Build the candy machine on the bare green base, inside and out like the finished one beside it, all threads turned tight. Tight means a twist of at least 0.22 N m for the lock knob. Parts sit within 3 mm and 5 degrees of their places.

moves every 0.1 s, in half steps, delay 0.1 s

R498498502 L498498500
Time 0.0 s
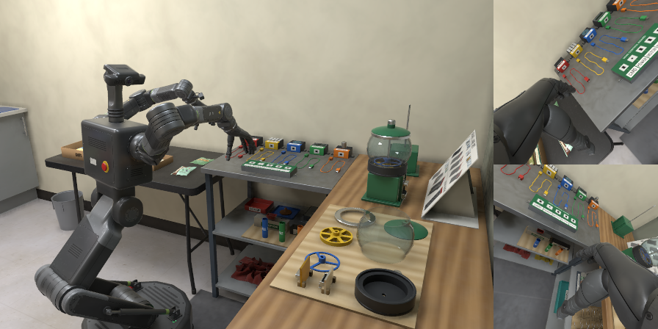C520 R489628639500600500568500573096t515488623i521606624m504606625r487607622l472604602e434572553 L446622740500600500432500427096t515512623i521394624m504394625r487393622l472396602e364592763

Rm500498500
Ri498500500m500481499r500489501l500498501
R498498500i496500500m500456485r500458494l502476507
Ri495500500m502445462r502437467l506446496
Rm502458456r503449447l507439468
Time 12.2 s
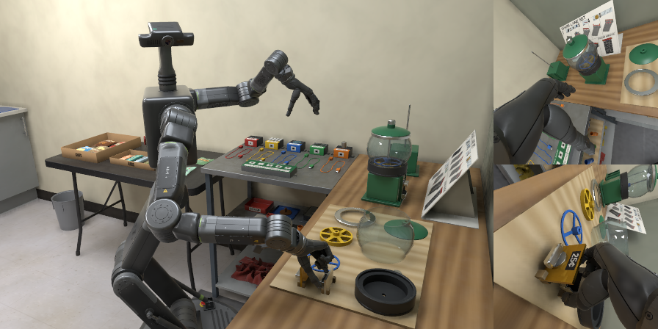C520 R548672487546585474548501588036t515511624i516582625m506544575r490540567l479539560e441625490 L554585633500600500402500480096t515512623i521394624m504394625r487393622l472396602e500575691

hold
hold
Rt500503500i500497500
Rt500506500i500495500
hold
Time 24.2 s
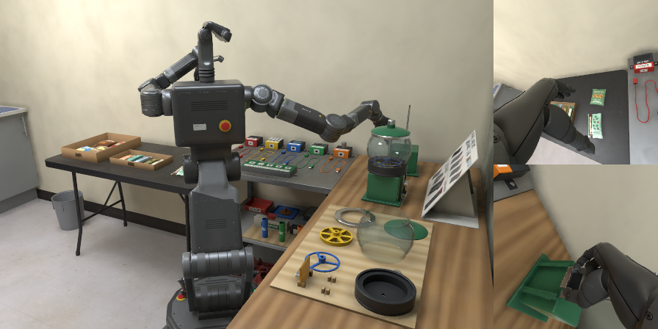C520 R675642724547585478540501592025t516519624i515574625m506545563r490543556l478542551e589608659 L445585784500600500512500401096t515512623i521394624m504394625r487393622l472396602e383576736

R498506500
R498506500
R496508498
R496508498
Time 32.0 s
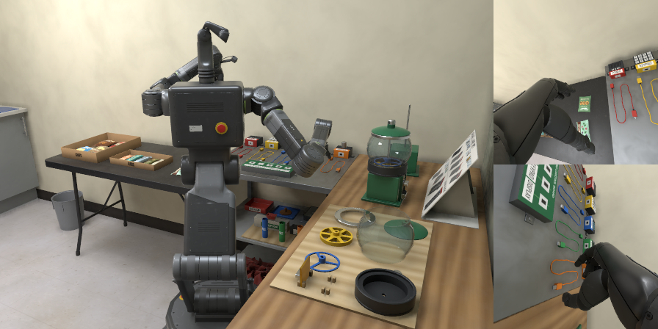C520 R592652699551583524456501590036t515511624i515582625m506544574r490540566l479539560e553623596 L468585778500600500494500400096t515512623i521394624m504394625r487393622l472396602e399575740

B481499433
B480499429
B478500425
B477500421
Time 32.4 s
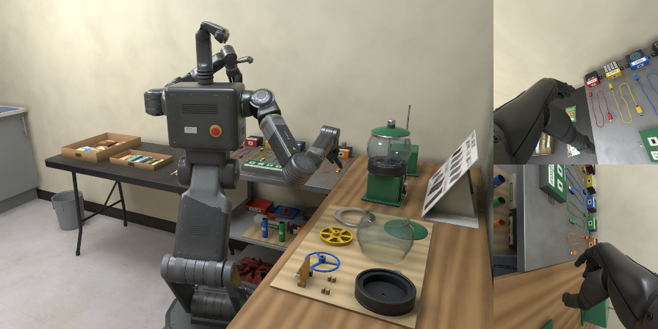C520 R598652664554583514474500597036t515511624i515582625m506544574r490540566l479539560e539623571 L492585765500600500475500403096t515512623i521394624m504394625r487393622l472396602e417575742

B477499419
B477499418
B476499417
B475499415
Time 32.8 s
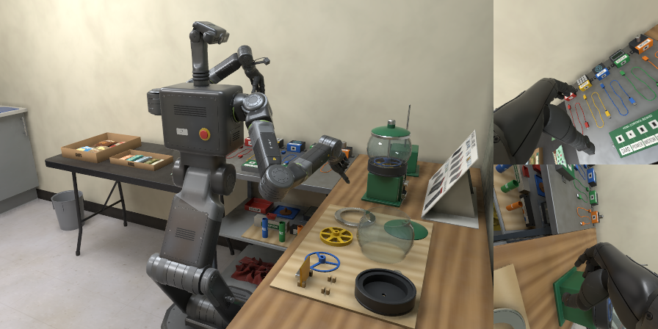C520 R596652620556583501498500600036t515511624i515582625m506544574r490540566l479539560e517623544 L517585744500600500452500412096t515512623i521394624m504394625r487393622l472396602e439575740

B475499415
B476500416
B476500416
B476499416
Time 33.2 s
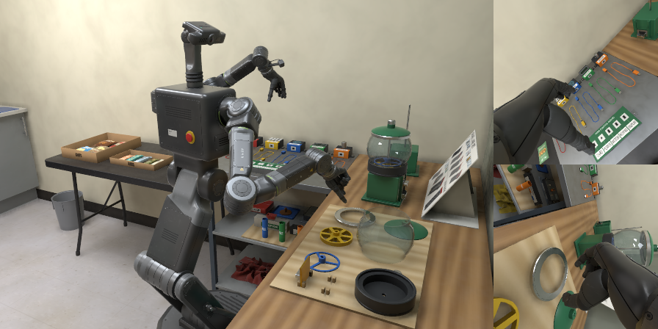C520 R583652576555583487523500597036t515511624i515582625m506544574r490540566l479539560e487623523 L538585716500600500432500427096t515512623i521394624m504394625r487393622l472396602e460575732

B477499420
R500498502 B478499424
B479499427
B480499430
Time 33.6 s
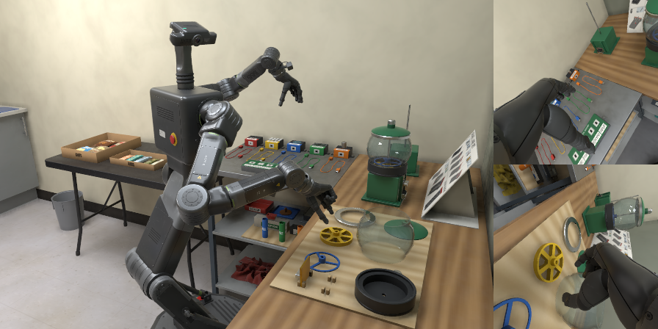C520 R560652539550583474546500589036t515511624i515582625m506544574r490540566l479539560e454623510 L550585685500600500416500445096t515512623i521394624m504394625r487393622l472396602e479575720

B481499434
B482499439
B484499445
B486500451
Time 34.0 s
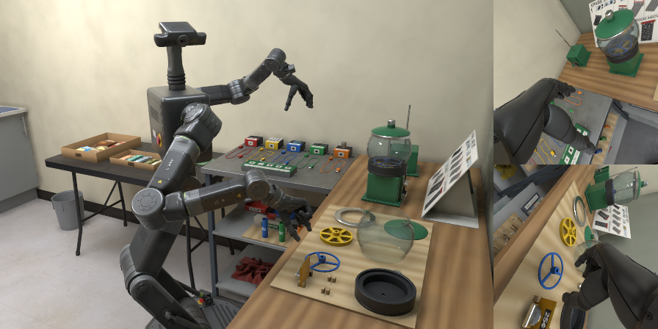C520 R535651513544583465563500578036t515511624i515582625m506544574r490540566l479539560e426623506 L554585659500600500407500463096t515512623i521394624m504394625r487393622l472396602e491575706

B488500458
B489499463
B491499470
B494499477
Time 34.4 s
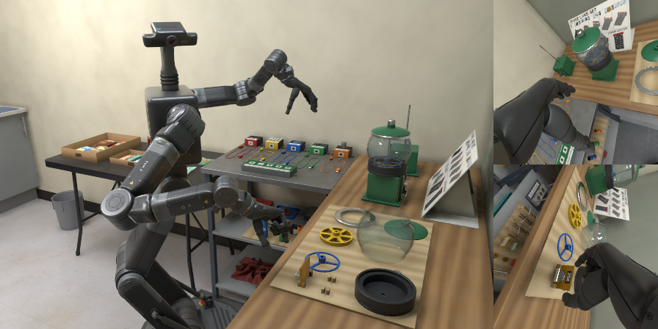C520 R516651499539583459572500569036t515511624i515582625m506544574r490540566l479539560e406623506 L554585641500600500403500475096t515512623i521394624m504394625r487393622l472396602e498575696

B496500485
R502498504500500500500 B498500492
R502498504
hold
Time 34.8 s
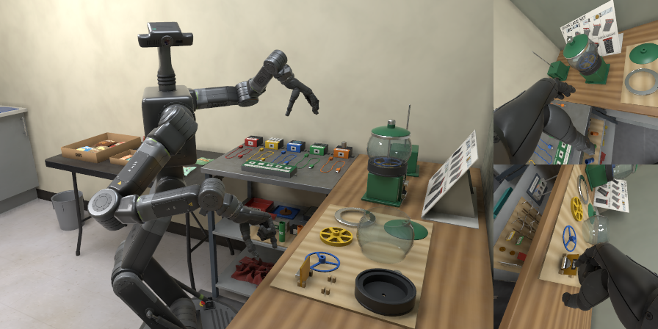C520 R508652494537583457576500565036t515511624i515582625m506544574r490540566l479539560e399623507 L553585634500600500402500480096t515512623i521394624m504394625r487393622l472396602e500575692

hold
hold
hold
hold
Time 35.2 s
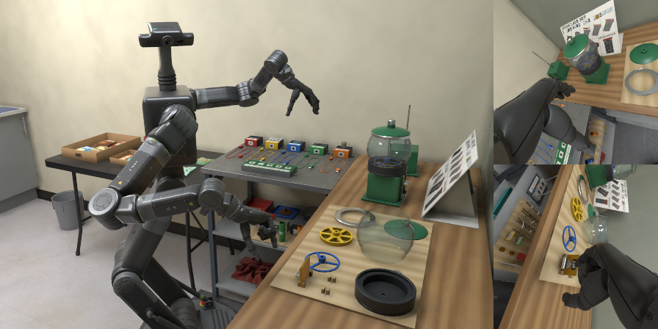C520 R508652494537583457576500565036t515511624i515582625m506544574r490540566l479539560e399623507 L553585634500600500402500480096t515512623i521394624m504394625r487393622l472396602e500575692

hold
hold
R510498503500496500500t500503500i500497500
R524498504500490500500t501508500i501492500m500500498r500501498l500500498
R545498504500482500500t501501500i500499500m500500501r500501500l500499500
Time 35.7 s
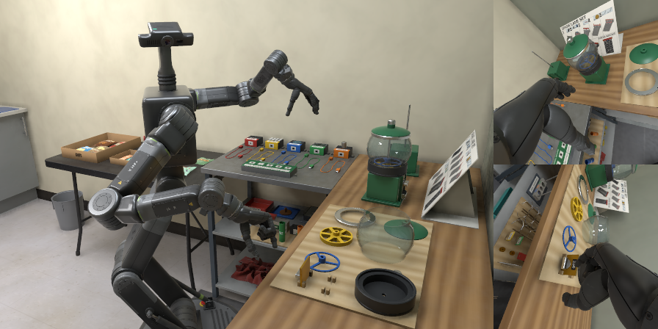C520 R509652495537583458575500566036t515512624i515582625m506544574r490540566l479539560e399623507 L553585634500600500402500480096t515512623i521394624m504394625r487393622l472396602e500575692

R561500504498474498500t500498500i500502500m500500501r500500501l500500501
R579506507498466498500l500500501
R587512508500462498500
R579524507500466500500
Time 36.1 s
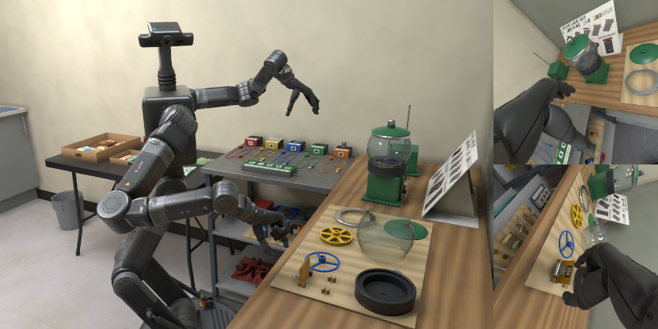C520 R520652495544582464563500577034t515513624i515581625m506544574r490540566l479539560e410622498 L553585634500600500402500480096t515512623i521394624m504394625r487393622l472396602e500575692

R559534505500474500500
R531538505500486498500
R511532505
R498524504
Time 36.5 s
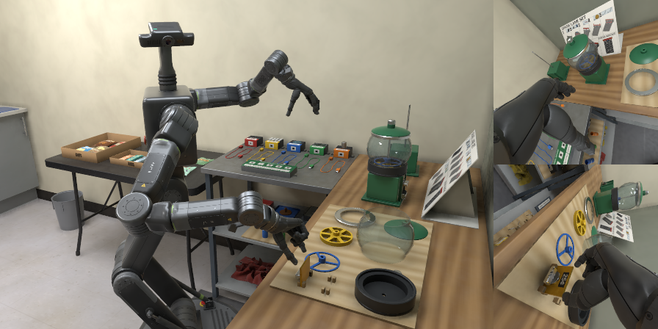C520 R533659496550582472548500588035t515512624i515581625m506544574r490540567l478539560e423621491 L554585634500600500402500480096t515512623i521394624m504394625r487393622l472396602e500575692

R498512502
R498506500
hold
hold
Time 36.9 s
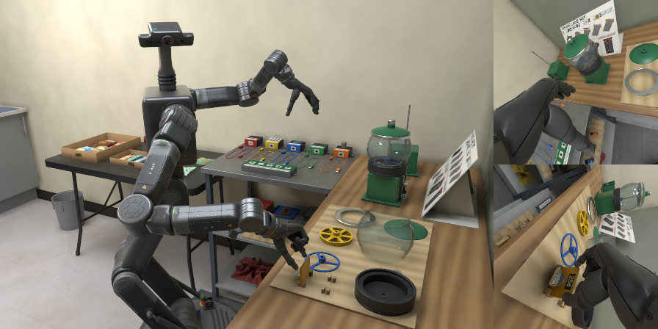C520 R533662496550582473548500588035t515512624i515581625m506544574r490540566l478539560e423622493 L553585634500600500402500480096t515512623i521394624m504394625r487393622l472396602e500575692

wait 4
R498496502
hold
hold
hold
R500522502498498500500
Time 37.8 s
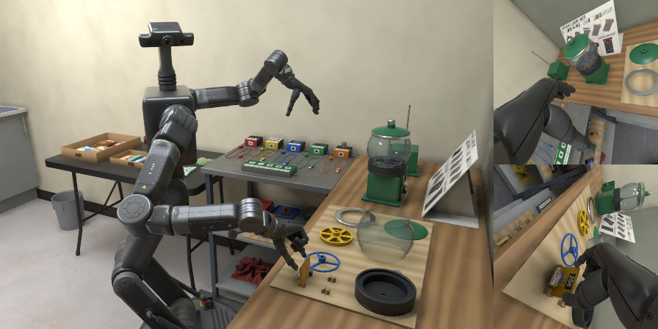C520 R532662496550582473548500588035t515512624i515581625m506544574r490540567l478539560e423622493 L553585634500600500402500480096t515512623i521394624m504394625r487393622l472396602e500575692

R500544502
R500544502
R500528502
R500514502
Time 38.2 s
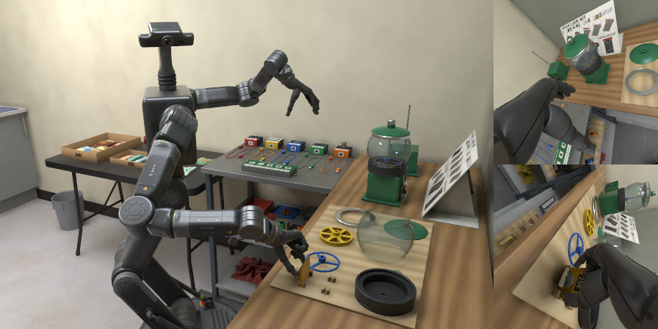C520 R533669496550582472547500588035t515512624i515581625m506544574r490540567l478539560e423624494 L553585634500600500402500480096t515512623i521394624m504394625r487393622l472396602e500575692

R498510502
R498506502
hold
hold
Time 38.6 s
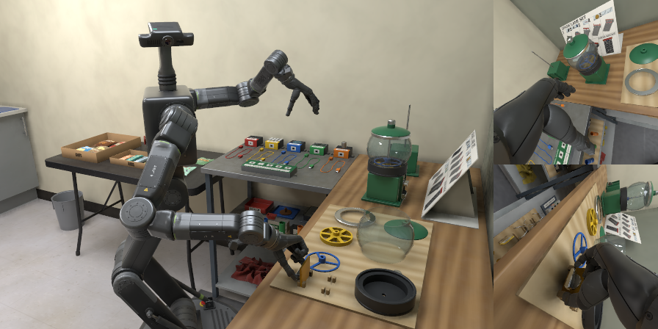C520 R533672496551582472547500588035t515512624i515581625m506544574r490540567l478539560e423625495 L553585634500600500402500480096t515512623i521394624m504394625r487393622l472396602e500575692

hold
Rt500506500i500495500
hold
Ri500495500
Rt500504500i500495500
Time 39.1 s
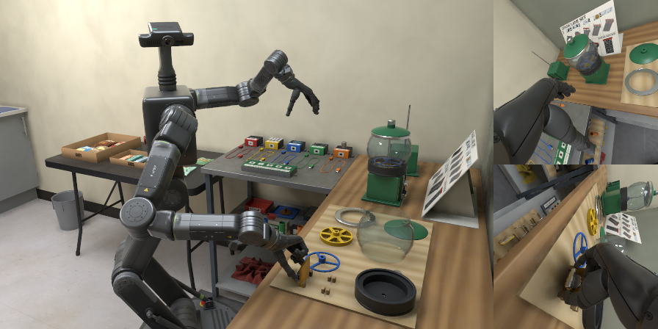C520 R533672496551582473547500588029t515516624i515577625m506544574r490540567l478539560e423625495 L553585634500600500402500480096t515512623i521394624m504394625r487393622l472396602e500575692

Rt500504500i500495500
Ri500495500
Rr500500499
Rt501514497i501486497m500500498r500500497l501500498
Rt502525494i503476493m500500497l501500497
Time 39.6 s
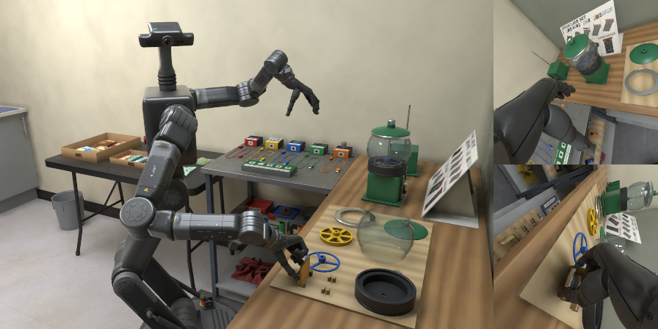C520 R533672496551582473547500588024t515519624i515573626m506544574r490540566l478539560e423625495 L553585634500600500402500480096t515512623i521394624m504394625r487393622l472396602e500575692

R500500500t502528492i503473491m500500497r500500497
Rt503529492i504471491m500500497r500500497l501500497
Rt502529492m500500497r500500497
Rm500500497r500500497l500500498
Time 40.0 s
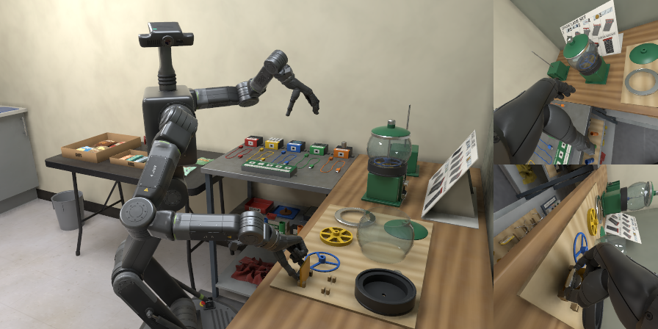C520 R533672496551582473547500588021t515521624i515571625m506544570r490540562l479539556e423625495 L553585634500600500402500480096t515512623i521394624m504394625r487393622l472396602e500575692

Rm500500497r500500497l500500498
hold
R498498502m500500497r500501497l500501498
R500494502
R500486502m500500497l500501498
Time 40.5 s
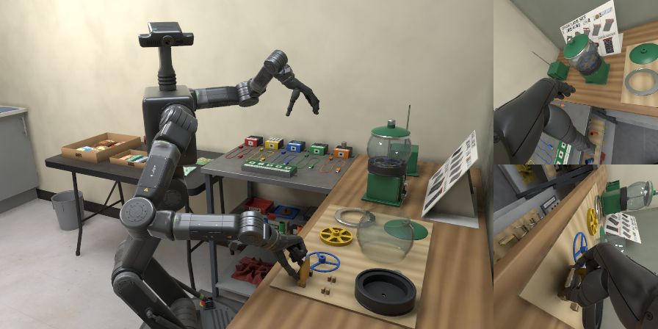C520 R533672496551582472547500588021t515521624i516572626m506544567r491540559l479539553e423625495 L553585634500600500402500480096t515512623i521394624m504394625r487393622l472396602e500575692

R500474502m500501498r499501499
R496462502
R488448501500504500500
R474434500500510500500t503529491m500501499r500501499l500501499
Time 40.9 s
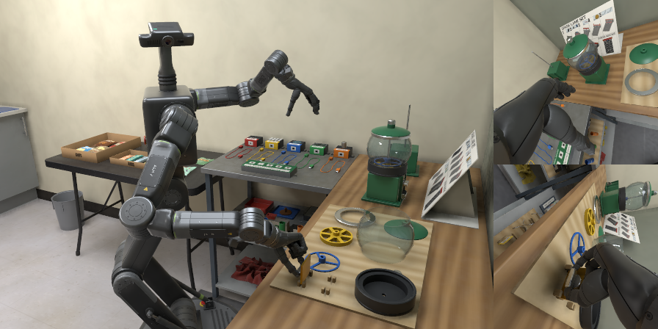C520 R533668496550582472547500588022t515521624i517572626m506545564r490541557l479540552e423624494 L554585634500600500402500480096t515512623i521394624m504394625r487393622l472396602e500575692

R449428495500520498500
R427430491498530498500
R413440488498538498500
R413450488498538498500e419516562
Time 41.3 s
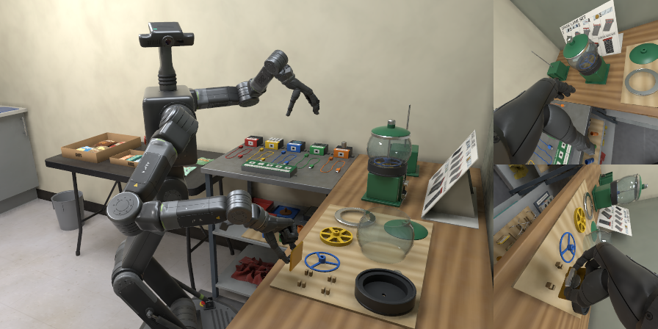C520 R524656494547582466558500582022t515521624i517572626m506545563r490542556l478541551e413621496 L554585634500600500402500480096t515512623i521394624m504394625r487393622l472396602e500575692

R429464489498532498500e442532566
R451476492500522500500e465528551
R478488498500510500500
R494494501
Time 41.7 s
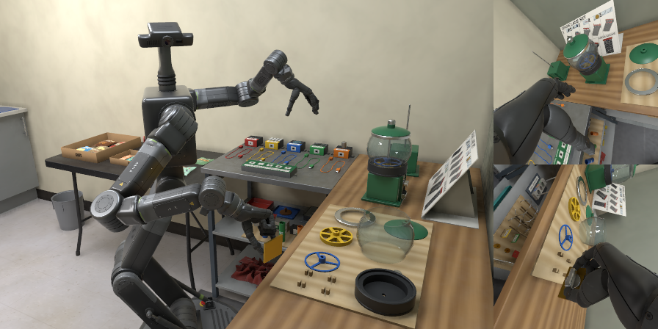C520 R509648492539581456574500567022t516521624i517572626m506546563r490542556l478541551e401625507 L553585634500600500402500480096t515512623i521394624m504394625r487393622l472396602e500576692

hold
hold
hold
hold
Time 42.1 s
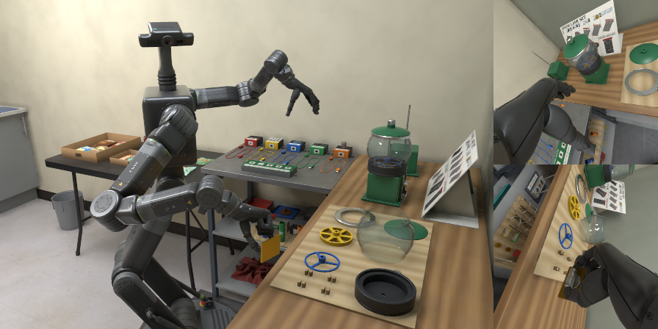C520 R508648492539581456575500566022t516521624i517572626m506546563r490542556l478541551e400625508 L553585634500600500402500480096t515512623i521394624m504394625r487393622l472396602e500575692

hold
R500498504
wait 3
B500500502
B502500507
B504501514
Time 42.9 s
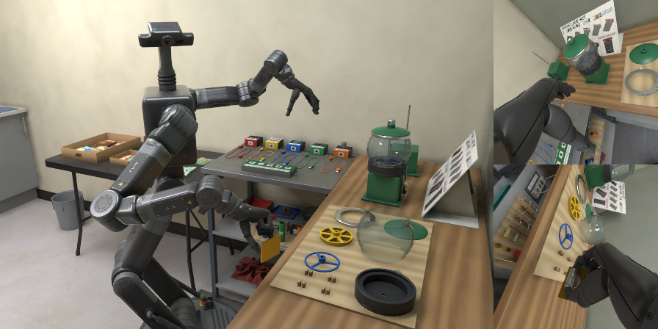C520 R508648492539581456575500567022t516521624i517572626m506546563r490542556l478541551e400625508 L553585634500600500402500480096t515512623i521394624m504394625r487393622l472396602e500575692

B507501521
B509501529
B511501536
B512502543
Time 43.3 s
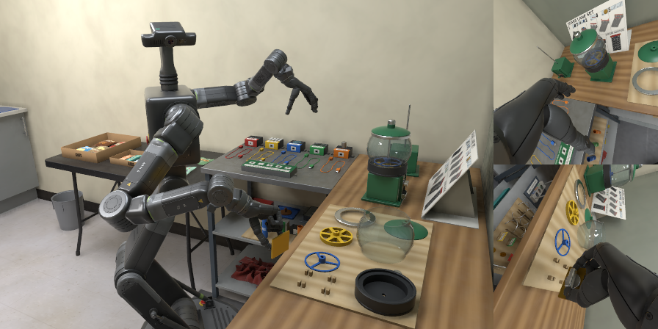C520 R517648498542581458571500571022t516521624i517572626m506546563r490542556l478541551e409625507 L554585642500600500403500475096t515512623i521394624m504394625r487393622l472396602e498575697

B514502549
B516503555
B517503560
B519503567
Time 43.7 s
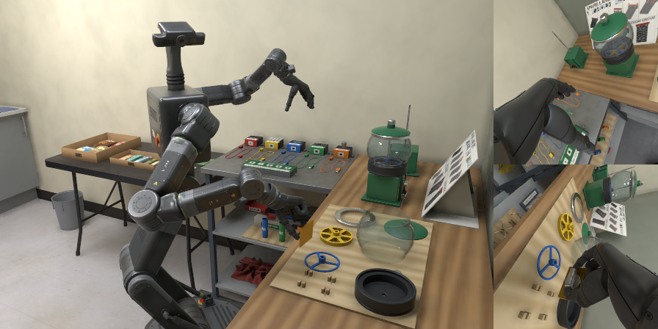C520 R538648513547581465560500580022t516521624i517572626m506546563r490542556l478541551e429625507 L554585661500600500408500461096t515512623i521394624m504394625r487393622l472396602e490575708

B520503571
B522504574
Rt503528491r500501500 B523505578
B523505580
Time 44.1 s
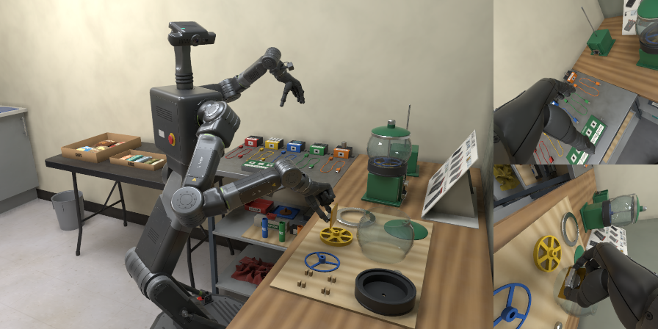C520 R565648541553581475542500591022t516521624i517572626m506546563r490542556l478541551e459625513 L549585689500600500418500443096t515512623i521394624m504394625r487393622l472396602e477575722

B523504582
B524504584
B524505585
B525505586
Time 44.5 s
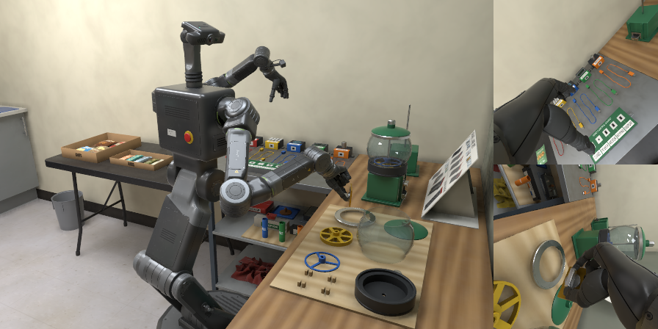C520 R587648580558581489519500598022t517521624i517572626m506546563r490543556l478541551e491625527 L536585720500600500434500425096t515512623i521394624m504394625r487393622l472396602e458575734

R498496504 B525505585
B524504584
B523504583
B523504581
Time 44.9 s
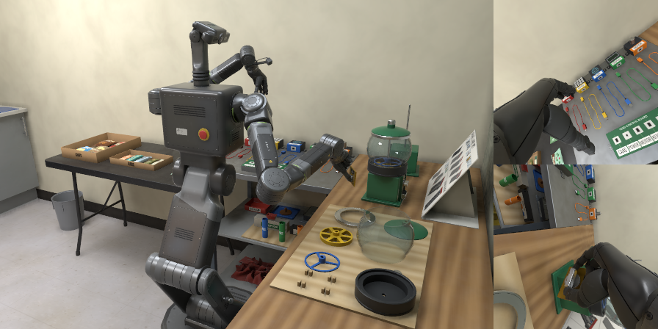C520 R599648625559581504493500600022t517521624i517572626m506546563r490543556l478541551e520625549 L515585748500600500455500411096t515512623i521394624m504394625r487393622l472396602e436575741

B522504576
B521504571
B520504568
B518503563
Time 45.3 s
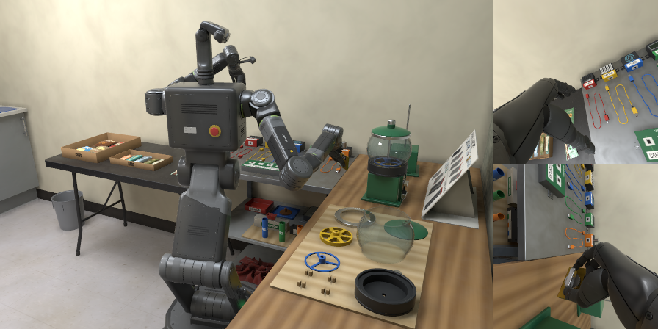C520 R601648668556581517471500596022t517521624i517572626m506546563r490543556l478541551e541625576 L490585768500600500477500403096t515512623i521394624m504394625r487393622l472396602e415575743

B517503559
B515502552
B513502546
B511502539
